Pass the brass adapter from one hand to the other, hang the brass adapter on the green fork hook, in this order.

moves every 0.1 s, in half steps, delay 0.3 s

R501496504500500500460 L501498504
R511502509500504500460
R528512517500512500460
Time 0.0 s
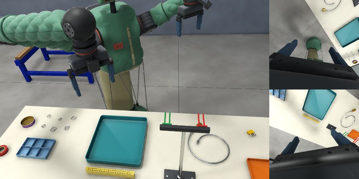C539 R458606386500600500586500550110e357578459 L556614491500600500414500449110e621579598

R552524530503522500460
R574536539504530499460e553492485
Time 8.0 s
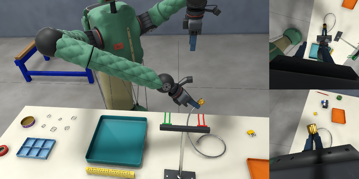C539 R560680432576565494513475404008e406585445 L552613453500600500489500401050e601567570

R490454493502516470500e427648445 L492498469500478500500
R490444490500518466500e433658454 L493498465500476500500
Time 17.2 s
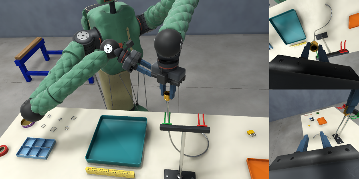C539 R509634443585544470470493405039e357673439 L519632398500600500578500437027e554575522

R506498506
L503496506
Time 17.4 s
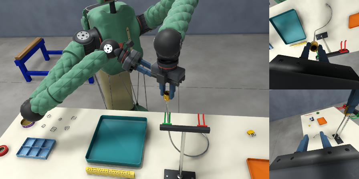C539 R509635443585544470470493405039e357673439 L519632398500600501578500437027e554575522

hold
R501496504
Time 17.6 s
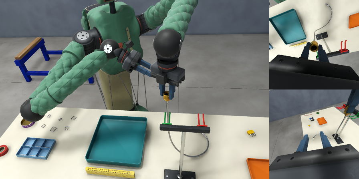C539 R509635443585544470470494405039e357673439 L519632398500600501578500437027e554575522

hold
L499498493
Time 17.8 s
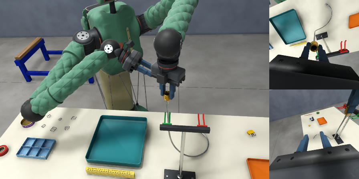C539 R510635443585544470470493405039e357673439 L519632398500600501578500437027e554575522

L499500476
L498502463
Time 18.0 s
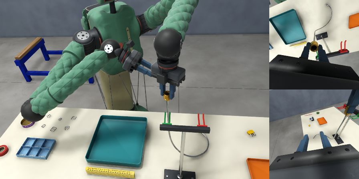C539 R510635443585544470470493405039e358673439 L519632398500600500578500437027e554575522

L496502459
L493500459
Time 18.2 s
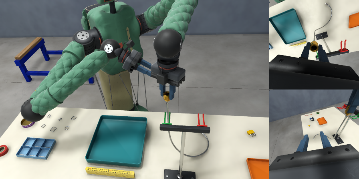C539 R510635443585544470470493405039e357673439 L519632396500600500578500437027e552576520

L493498462
L496500467
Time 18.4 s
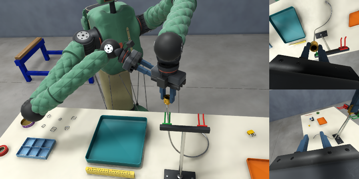C539 R510635443585544470470494405039e358673439 L518633391500600501578501437027e549580516

L498504472
L497512480
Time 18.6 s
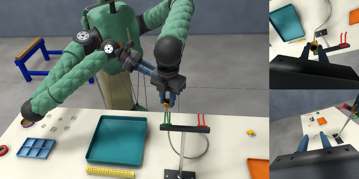C539 R510635443585544470470494405039e358673439 L517633385500600501578501437027e544584512

L497518489
L499522496
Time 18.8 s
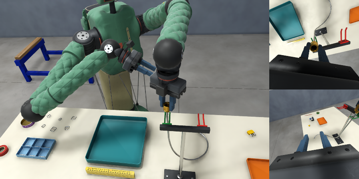C539 R509635443585544470470493405039e358673439 L517634383500600501578501437027e541588509

L500522500e472540474
L501520504e476536476
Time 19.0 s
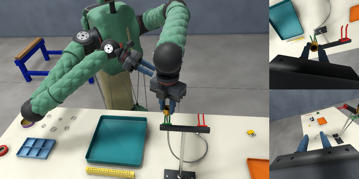C539 R510635443585544470470493405039e358673439 L517637381500600501578500437027e539590507

L501518504e479536478
L501512504
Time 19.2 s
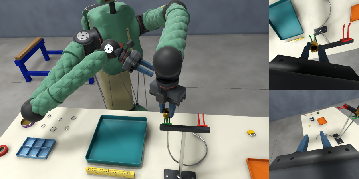C539 R510635443585544470470493405039e358673439 L517639380500600501578500437027e539591507

hold
hold
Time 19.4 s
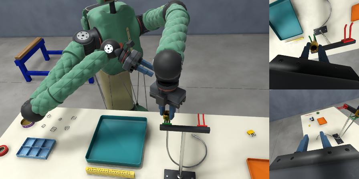C539 R509635443585544470470493405039e358673439 L517641380500600501578500437027e539591507

hold
L500496506500500500533
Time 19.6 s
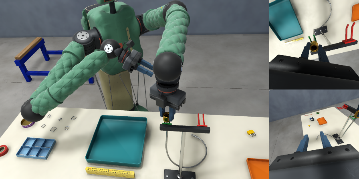C539 R510635443585544470470493405039e358673439 L517642380500600501578500437027e539592507

hold
hold
hold
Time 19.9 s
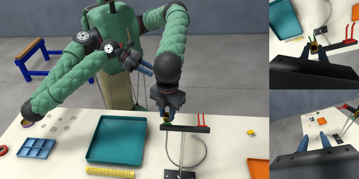C539 R510635443585544470470493405039e358673439 L517642380500600501578500437027e539592507

L503498506
hold
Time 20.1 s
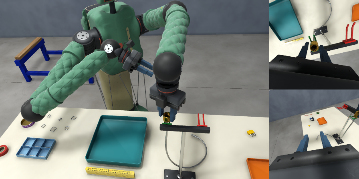C539 R510635443585544470470493405039e358673439 L516642380500600501578500437060e539592506

L503492506
L501478504
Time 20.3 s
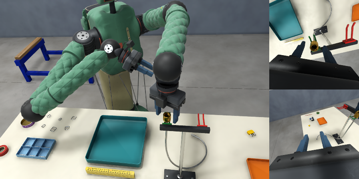C539 R510635443585544470470493405039e358673439 L517642380500600501578500437060e539592506

L500458506
L500436511
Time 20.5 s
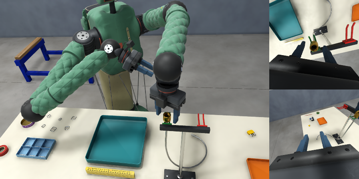C539 R510635443585544470470493405039e358673439 L517642380500600501578500437060e539592507

L503418520
L508414537e480486505
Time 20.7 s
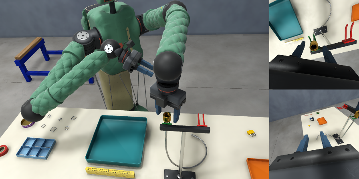C539 R510635443585544470470493405039e358673439 L517639380500600501578500437060e538591506

L512416552e501468518
L513420565e517460529
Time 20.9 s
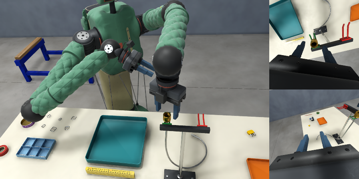C539 R509635443585544470470494405039e358673439 L516632381500600501578500437060e537589507

L512430567e521466527
L509444558e515476521
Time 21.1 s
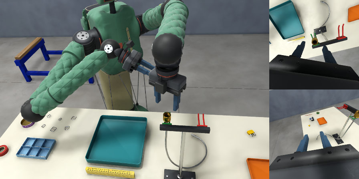C539 R509635443585544470470494405039e358673439 L517624384500600501578500437060e539582512

L506452547500500500500
L505466534
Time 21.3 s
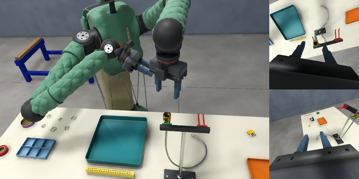C539 R510635443585544470470493405039e358673439 L518616391500600500578500437060e544575517

L504474527
L503486517
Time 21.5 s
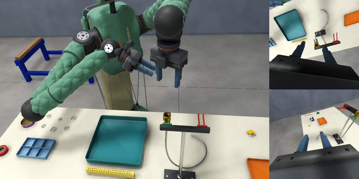C539 R510635443585544470470493405039e358673439 L519610397500600500578500437060e546571521

hold
hold
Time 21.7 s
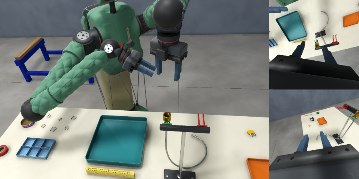C539 R509635443585544470470494405039e357673439 L519607399500600500578500437060e548569523

L501498504
hold
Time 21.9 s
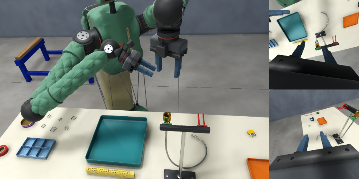C539 R510635443585544470470493405039e358673439 L520607400500600500578500437060e548568524

hold
hold
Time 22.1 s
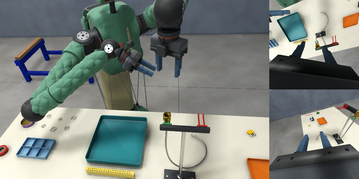C539 R510635443585544470470493405039e358673439 L520607400500600500578500437060e548568524

L503498506
hold
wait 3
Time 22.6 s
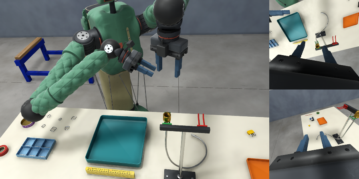C539 R510635443585544470470493405039e358673439 L520607400500600500578500437060e549568524

hold
hold
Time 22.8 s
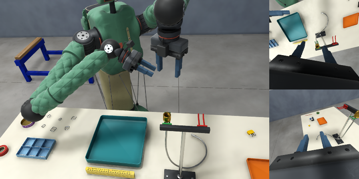C539 R510635443585544470470493405039e358673439 L520607400500600500578500437060e548568524

hold
L501496504
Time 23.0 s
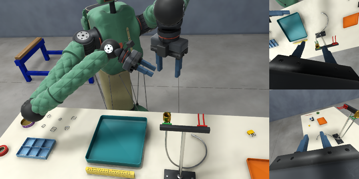C539 R510635443585544470470493405039e358673439 L520607400500600500578500437060e548568524

hold
hold
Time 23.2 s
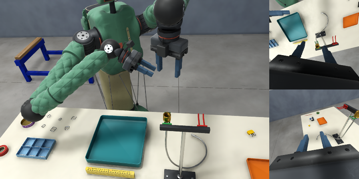C539 R510635443585544470470493405039e358673439 L520607400500600500578500437060e548568524

hold
hold
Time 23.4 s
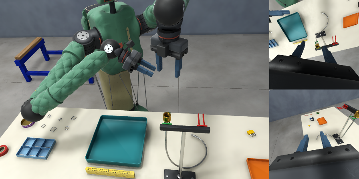C539 R510635443585544470470493405039e358673439 L520607400500600500578500437060e548568524

done
